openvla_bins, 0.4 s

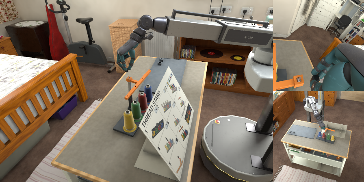R -48 -115 879, 4 91 42, -92 19 -34, 9, tips 14 35 122, 23 58 122, 6 61 123, -8 29 65, -17 31 57. Base. Camera 703, -8 -80 -59

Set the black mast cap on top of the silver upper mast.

137 143 117 112 128 127 0 128 128 128 128 129 128 128 127 127 128 128 128 128 128 128 128 128 128
